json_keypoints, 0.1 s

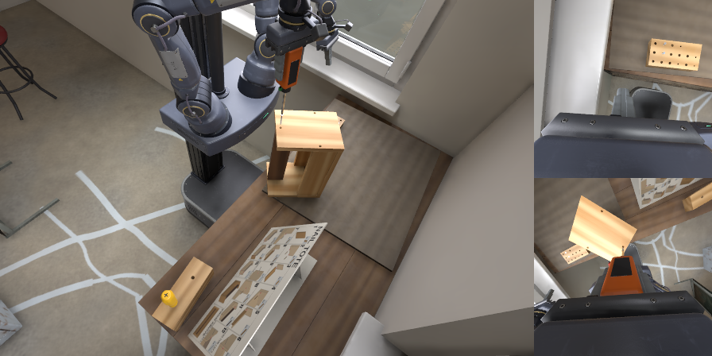R 352 -140 511, 4 1 -100, -29 -96 -2, 42. L 255 383 214, 34 2 -94, 8 -100 0, 0. Base. Camera 647 -676 970, -26 47 -84, 79 61 9
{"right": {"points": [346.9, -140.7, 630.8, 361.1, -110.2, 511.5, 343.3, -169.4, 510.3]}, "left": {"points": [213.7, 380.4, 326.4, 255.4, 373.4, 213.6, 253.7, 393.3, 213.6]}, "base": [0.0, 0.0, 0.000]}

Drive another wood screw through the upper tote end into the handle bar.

{"right": {"points": [354.1, -140.4, 628.5, 364.0, -115.2, 508.7, 349.0, -165.2, 508.3]}, "left": {"points": [213.9, 380.6, 326.3, 255.6, 373.5, 213.6, 253.9, 393.4, 213.5]}, "base": [0.1, 0.0, 0.000]}
